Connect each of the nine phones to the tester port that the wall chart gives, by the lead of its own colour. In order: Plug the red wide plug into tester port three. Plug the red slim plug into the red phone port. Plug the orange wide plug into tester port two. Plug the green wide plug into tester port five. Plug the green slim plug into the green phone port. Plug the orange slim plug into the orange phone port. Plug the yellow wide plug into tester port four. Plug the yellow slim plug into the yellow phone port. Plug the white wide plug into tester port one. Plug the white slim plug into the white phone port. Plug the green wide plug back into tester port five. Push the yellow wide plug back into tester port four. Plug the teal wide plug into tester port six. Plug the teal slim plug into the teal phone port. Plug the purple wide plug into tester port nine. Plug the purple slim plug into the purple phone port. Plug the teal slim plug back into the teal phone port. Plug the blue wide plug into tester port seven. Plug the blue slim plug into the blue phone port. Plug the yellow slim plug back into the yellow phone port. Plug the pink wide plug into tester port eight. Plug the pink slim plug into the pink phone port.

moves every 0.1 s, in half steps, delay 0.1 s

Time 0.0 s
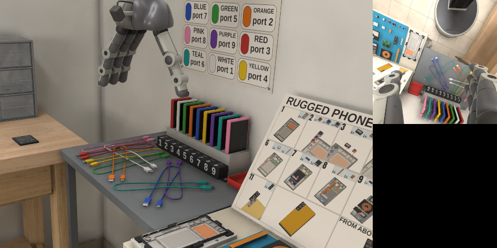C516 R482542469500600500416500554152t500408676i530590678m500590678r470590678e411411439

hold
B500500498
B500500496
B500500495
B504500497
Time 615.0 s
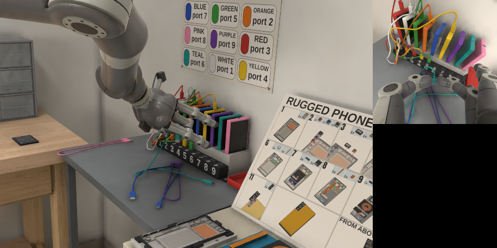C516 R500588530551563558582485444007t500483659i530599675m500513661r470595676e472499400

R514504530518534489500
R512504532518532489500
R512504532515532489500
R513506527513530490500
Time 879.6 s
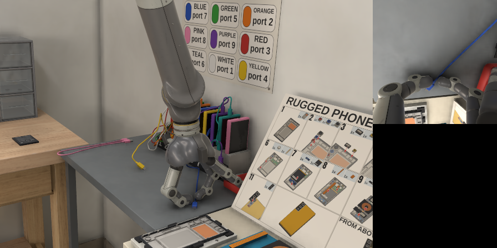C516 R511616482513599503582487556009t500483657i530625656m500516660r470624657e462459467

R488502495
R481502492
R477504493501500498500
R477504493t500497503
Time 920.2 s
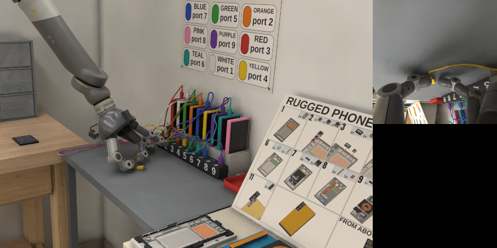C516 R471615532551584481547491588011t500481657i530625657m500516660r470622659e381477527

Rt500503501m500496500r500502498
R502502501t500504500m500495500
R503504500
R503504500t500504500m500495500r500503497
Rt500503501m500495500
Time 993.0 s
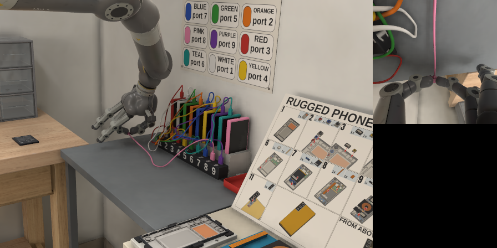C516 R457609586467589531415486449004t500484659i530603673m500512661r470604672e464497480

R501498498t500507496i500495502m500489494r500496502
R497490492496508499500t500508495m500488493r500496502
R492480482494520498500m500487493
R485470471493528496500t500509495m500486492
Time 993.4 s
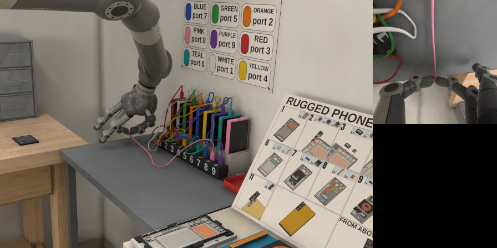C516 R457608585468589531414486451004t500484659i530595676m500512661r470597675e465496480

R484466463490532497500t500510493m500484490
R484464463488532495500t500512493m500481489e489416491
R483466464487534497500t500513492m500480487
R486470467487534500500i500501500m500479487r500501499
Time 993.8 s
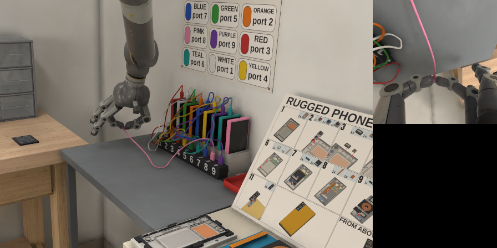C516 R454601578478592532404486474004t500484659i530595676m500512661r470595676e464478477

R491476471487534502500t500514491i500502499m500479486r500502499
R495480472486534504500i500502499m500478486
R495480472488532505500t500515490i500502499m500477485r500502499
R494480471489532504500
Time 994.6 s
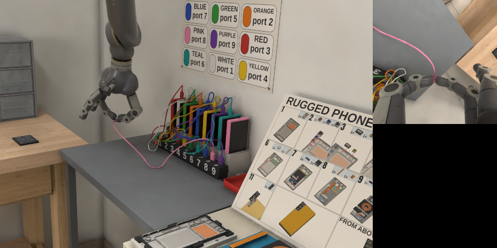C516 R451591565489597523406482529004t500484659i530598675m500512661r470597675e454455478

R494480471489532504500
R494482471489532504500
R498482472486534504500
R498482472486534504500
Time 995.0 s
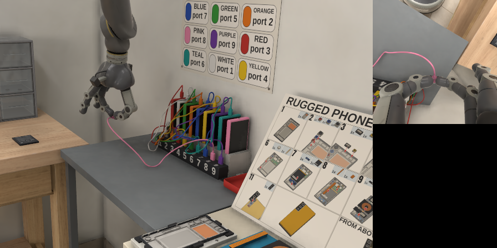C516 R450587558491598517418483554004t500484659i530596676m500512661r470596676e448447479

R498482472488534505500
R502482470488534505500i500499500r500499500
R504482471490532505500
R506484471493532508500
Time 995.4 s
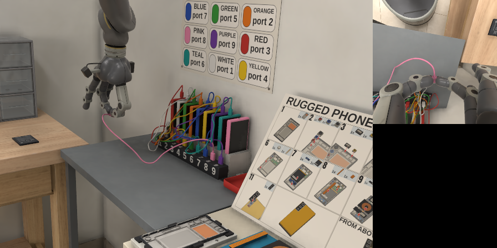C516 R450582551491599510436487576004t500484659i530595676m500512661r470595676e444441478

R509484471495534512500
R510484469497534513500
R510486469500534513500t500515489i500499500m500477484
R512486471500534513500t500516489m500476483
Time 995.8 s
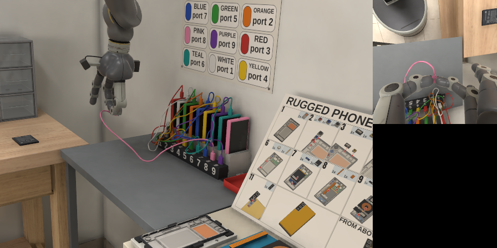C516 R451579545486599509459486590004t500484659i530595676m500512661r470594676e445438473

R515484471497534513500t500517488m500475482
R516486469497534513500t500515489m500477484
R515486471497534513500t500514490i500500501m500479486r500499501
R515486471500532513500m500478485
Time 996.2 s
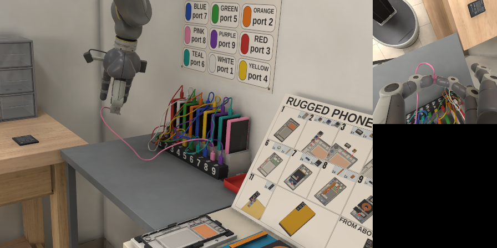C516 R454576538480597513486484598004t500484659i530593676m500512661r470594676e447435466

R515486471500532513500m500479486
R516486469497534513500t500512492m500481488
R518486470497534513500t500509494i500498501m500486492r500498501
R516488472498534511500t500510493i500499500m500485491r500499500
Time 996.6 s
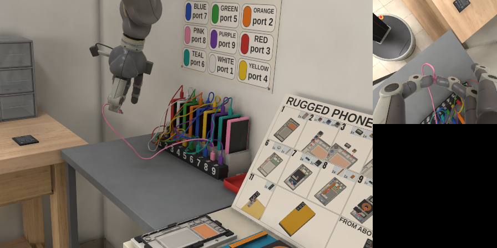C516 R458572531475595517514486598004t500484659i530594677m500512661r470593677e448433459

R518488473500534513500t500509494m500486492
R519488472501534511500t500510493i500501499m500485491r500501499
R521488473502534510500t500509494i500501500m500486492r500501500
R522488474505534510500t500510493i500501500m500485491r500501500
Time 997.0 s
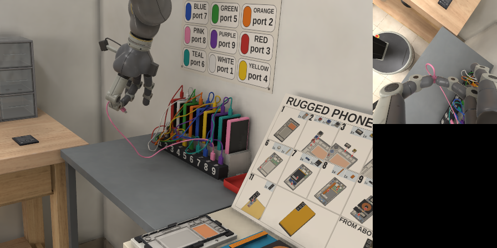C516 R462569525472593524540489591004t500484659i530593677m500512661r470592677e449432451

R522488474508534509500t500508495m500487493
R523490473511534509500
R526490475512534508500r500501500
R525492477509532508500t500509494i500501499m500486492
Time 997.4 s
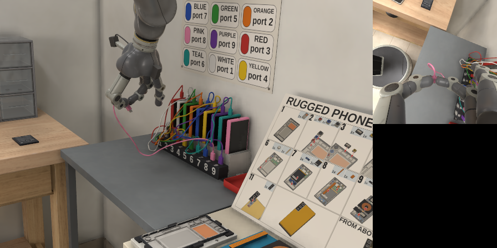C516 R467567520474589537564488576004t500484659i530594677m500512661r470593677e449430441

R525492477509534508500m500487492
R527492478509534508500
R527490478509534508500m500486492
R525490480511534509500m500487492e503508442
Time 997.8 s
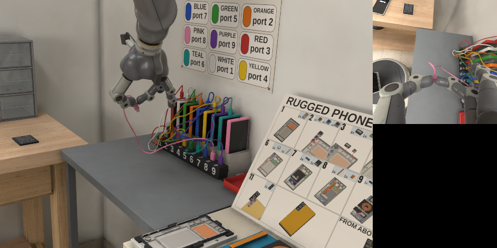C516 R473565515480585549582487556004t500484659i530594676m500512661r470595677e450430430

R525492480511534509500e504510440
R526492482509534508500m500486492
R527492487510534506500t500511493m500484490
R526492491510534503500t500508494i500499501m500487492r500499500
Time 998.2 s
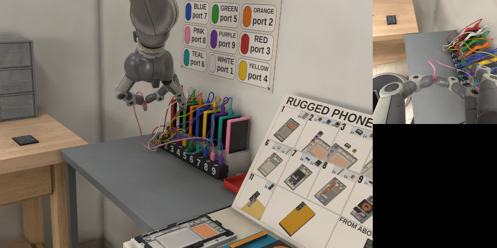C516 R479563511489580559594490531004t500484659i530595676m500512661r470595677e450431419

R528492492511534502500t500510494m500485491
R528492495513534498500t500509494m500486492
R530492499514534496500t500511493m500484490r500501499
R530492502513534498500t500512492i500501499m500481488
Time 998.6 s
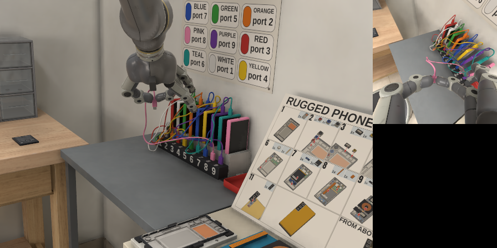C516 R486561509505575566599490504004t500484659i530594677m500512661r470593677e450435406

R530494505511534496500t500514491m500479486
R529494506512536495500t500515490m500477485
R530492508512536495500t500517488m500475482
R530492508512534495500
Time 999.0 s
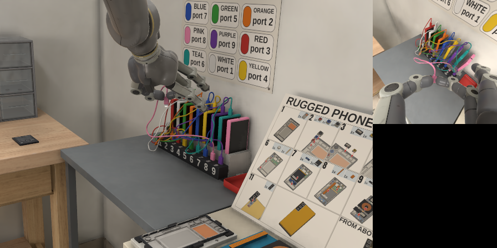C516 R493559510524568569597488477004t500484659i530595676m500512661r470594676e453450389

R526494509511532496500
R518496507508520497500
R506498502
Rt500515489i500499501m500477484
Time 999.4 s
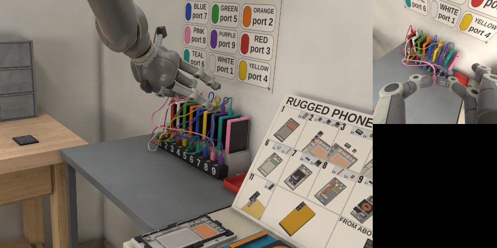C516 R499558512541563566589489456004t500484659i530595676m500512661r470594676e456468380

Rt500512492i500497502m500482489r500497501
Rt500509494i500496502m500487492r500496502
Ri500498501m500487493r500498501
Rr500501500
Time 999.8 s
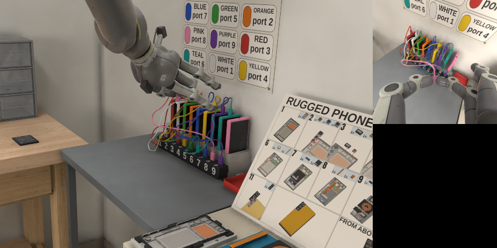C516 R499557512541562567589489456004t500484659i530593677m500512661r470592677e456469379

Ri500502499
hold
R507500504503506500500
R523498510504514498500
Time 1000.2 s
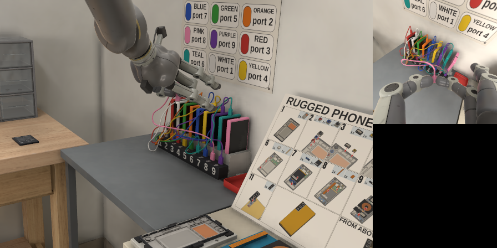C516 R499558512541562567589488456004t500484659i530593677m500512661r470593677e456469379

R540496518507522498500
R554496526508528497500
R560496531510530495500t500510494m500485491r500501499
R561500534510530495500t500511493m500482489e536572541
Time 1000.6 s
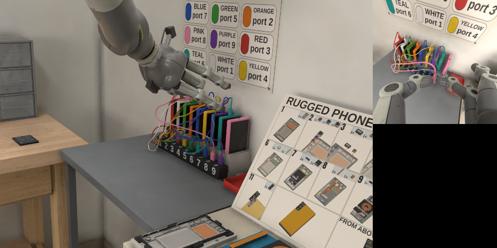C516 R507557515552558562581490442004t500484659i530594677m500512661r470593677e461479382

R564504539510530495500t500513492i500501500m500480487e536568550
R569508546508526497500t500514490m500478485r500501500e536558565
R569510549507520495500t500516489m500476483e530550563
R562512545504518495500t500517489m500475482e527546563
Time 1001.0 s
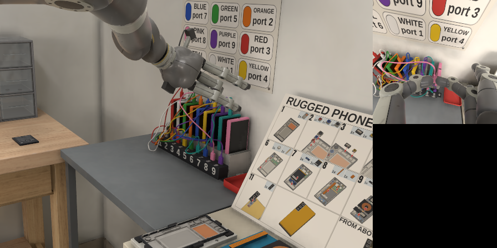C516 R522557524566553554567493426004t500484659i530595677m500512661r470594676e469492393

R550514537503514497500
R539512531
R530516523
R527514518
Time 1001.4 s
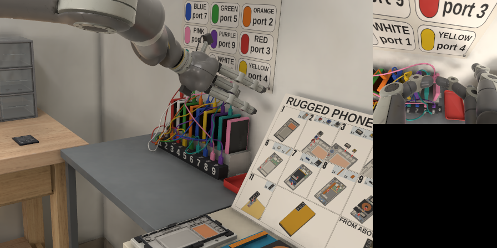C516 R534561532571551548559493420004t500485659i530595677m500512661r470595676e473499404

R520512514
Rt500514491i500499500m500479486r500498501
Rt500511492m500482489
Rt500508494i500498500m500487492r500497501
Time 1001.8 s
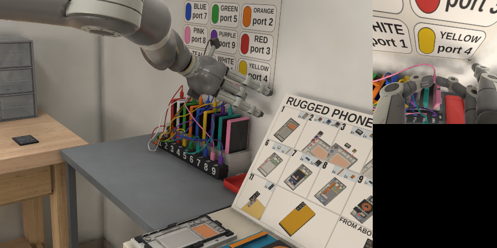C516 R538563535572550548559493420004t500485659i530595677m500512661r470594676e474500408

R500500500r500499500
R501502498501500498500i500500499r500501500
R501506493504502495500i500501500r500502499
R502512486507502492500
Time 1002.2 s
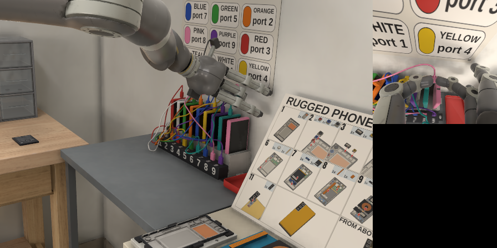C516 R538563535572550549559493420004t500484659i530592677m500512661r470593677e474501408

R504514483508502491500
R504514483511502491500t500509494i500501500m500486491
R503514487509502492500m500487492
R502516491507502492500t500510494m500485491r500501500
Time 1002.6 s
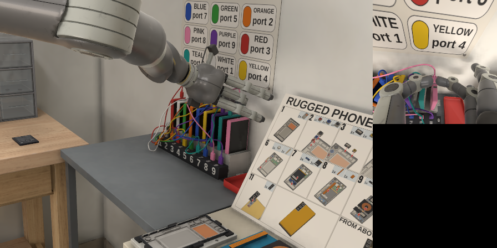C516 R539566532575543550557494418004t500484659i530594677m500512661r470594676e472509403

R500518497505502494500t500508494i500499500m500487492e491538492
R498518499e493532496
R498510499501500498500t500508495
hold
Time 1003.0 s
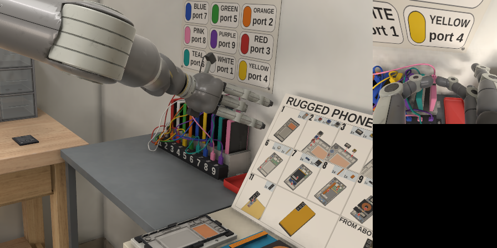C516 R539569531578538551556495417004t500484659i530594677m500512661r470595676e470517402

Ri500501500
R500500500
hold
R501502498
R503506500
R502506501
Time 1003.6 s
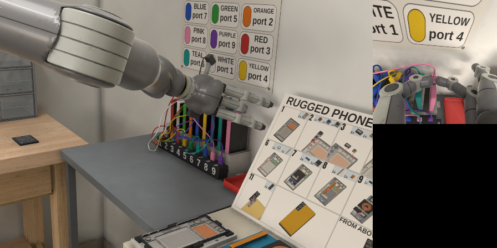C516 R540570530578537551556495418004t500484659i530595677m500512661r470595676e470517401

R500506503
R502506501
R502504501
R502504501
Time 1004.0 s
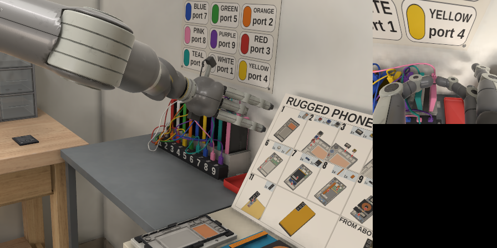C516 R540571531578537551556495418004t500484659i530595677m500512661r470595676e470518402

Rt500510494m500485491
Rt500511493m500482489
Rt500513492m500480487
Rt500515490m500477484
R500502500500504500500t500517489m500475482
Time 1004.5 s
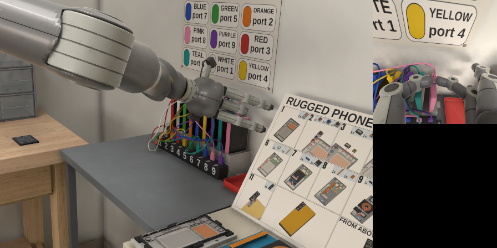C516 R540571531578537551556495418004t500484659i530595677m500512661r470595676e470518402

R500504500500508500500
R500506503500508500500
R500508503500506500500
R502510501500504500500
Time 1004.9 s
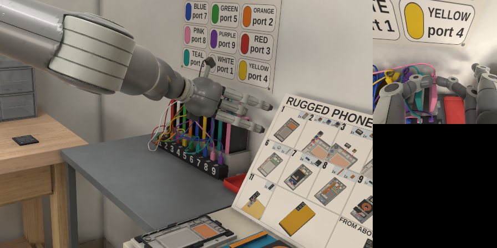C516 R540572531580537547552495415004t500484659i530595677m500512661r470595676e470520404

R502512501
R502512501
R502514501
R502516501
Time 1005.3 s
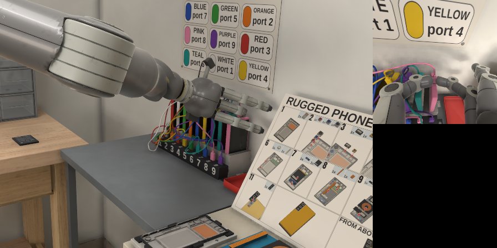C516 R540572531581537546551495414004t500484659i530595677m500512661r470595676e470521404

R502516501
hold
hold
R503516500500500503500
R503518500502498504500
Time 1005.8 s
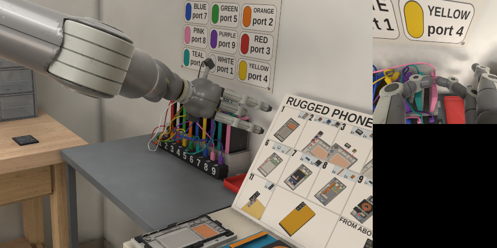C516 R540572531581536546551495414004t500485659i530595677m500512661r470595676e470522404

R503518500502498504500
R503518500502498504500
R502516501
R502516501500500503500
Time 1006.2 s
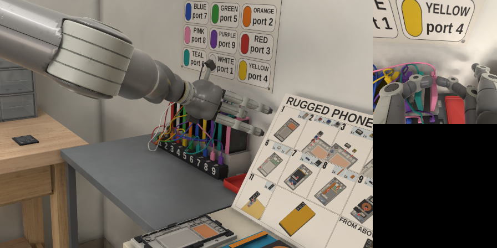C516 R540573531579537548553498415004t500485659i530595677m500512661r470595676e470522403

hold
hold
R502508501t500509495m500486492
R499502502t500501500m500499500
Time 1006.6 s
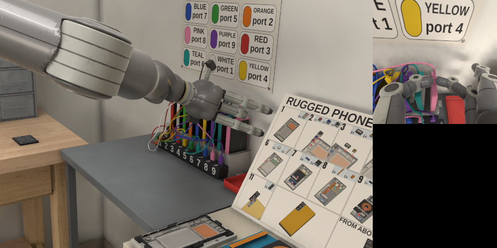C516 R540573531579537549553499415004t500484659i530595677m500512661r470595676e470522403

Rt500498500m500501500
R500502500t500497500m500503500
Rt500495500m500505500
R498498499t500494500i500509496m500506500r500508496
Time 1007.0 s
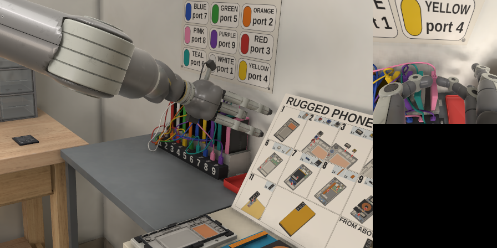C516 R540573531579538548553499415007t500483659i530595677m500513661r470595676e470521403

R485492493t500495499i500517491m500504499r500517491
R473484485t500497499i500517490r500523486
R466476478t500501499i500514491r500516489e491498471
R460470476i500512491r500512490
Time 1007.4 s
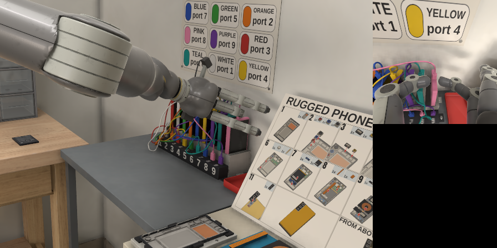C516 R536571528579538548553498415016t500478658i530611668m500518660r470614666e469520401

R451464468t500502500i500510491r500508493
R439460463i500508493
R432466460e478496452
R427474459r500502499e475502452
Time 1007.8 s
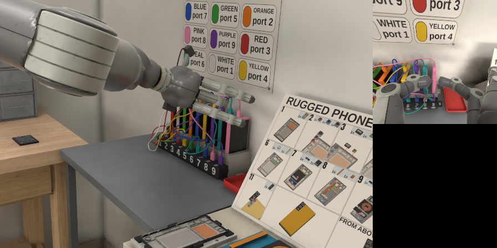C516 R524563521579538549553498415015t500480658i530623658m500518660r470623658e466518392

R426478460e475502455
R430480461e474506459
R445486469
R461490477
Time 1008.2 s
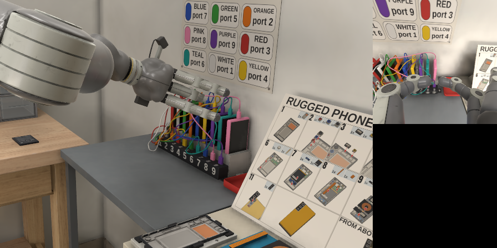C516 R508558512579538549553499415015t500480658i530625657m500518660r470625657e460519381

R479494490
hold
hold
hold
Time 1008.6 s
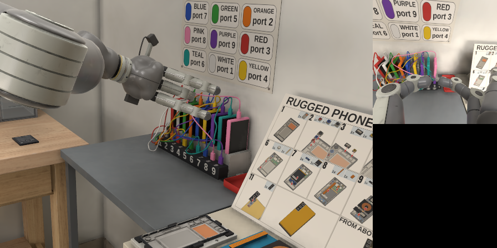C516 R504557510579538548553498415015t500480658i530625657m500518660r470625657e458519379

R498504527492498506500m500499500
R497510558485496514500t500502499i500498502m500496498r500499501
R499514584480494517500t500501500i500500499m500499500r500499500
R498514591479494519500t500503499i500498502m500496498r500499501e555470605
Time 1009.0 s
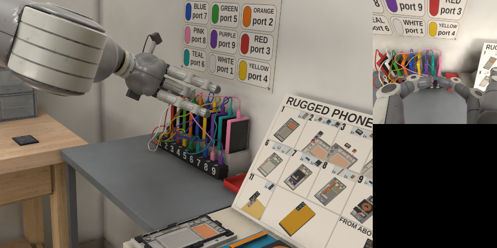C516 R504559518575546547555496416012t500481657i530624658m500516659r470625657e463517386

R502512584483494517500t500499501i500501499m500501501r500501499e542476599
R510514574487496512500t500500501r500504496e530480584
R517514562492498506500r500503498e521488568
R523516556i500503498r500503498e513502556
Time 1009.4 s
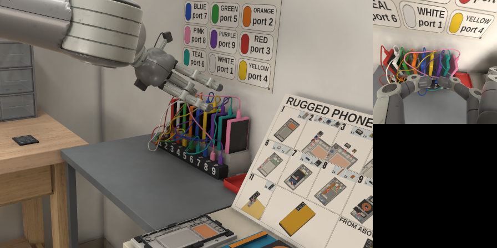C516 R505562536568560543558492419012t500481658i530622659m500516660r470623659e473511407

R525516553r500501498e508510549
R528516550i500502498e505514546
R529516549r500500499
R529516549r500505496
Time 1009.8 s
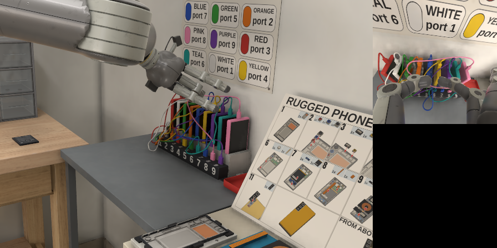C516 R511566548567560542558492419012t500481658i530625657m500517660r470621660e475513420

R529514540r500505496
R528510529e500508524
R527506521r500502498e500508516
R524504515e500504513
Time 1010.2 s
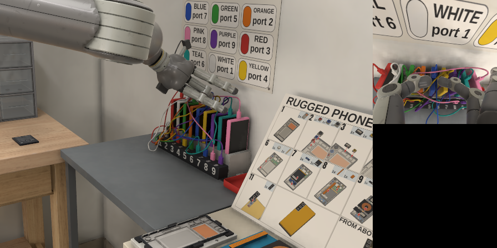C516 R518569557567560543558492419012t500481658i530625657m500517660r470624657e476513429

R520502514
R515500513
R510500506t500501499
hold
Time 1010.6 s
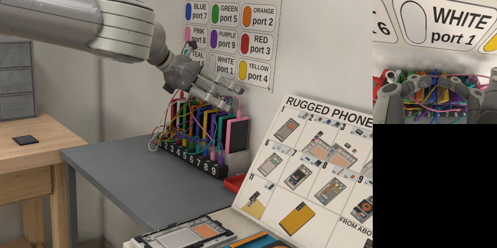C516 R522569560568560543558492419012t500481658i530625657m500517660r470625657e476513432

hold
Rm500499500
Rt500498500m500501500
R491500492
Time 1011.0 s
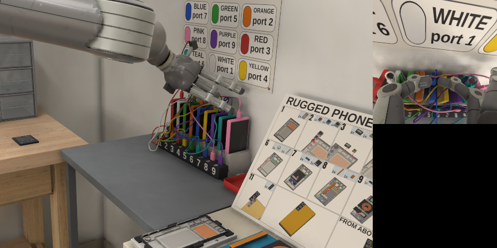C516 R522569560568560543559492419012t500482657i530625657m500517660r470625657e476513432

R479500485t500497500
R476496482m500501500
R477488483t500499500e500498482
R484474488e500494484
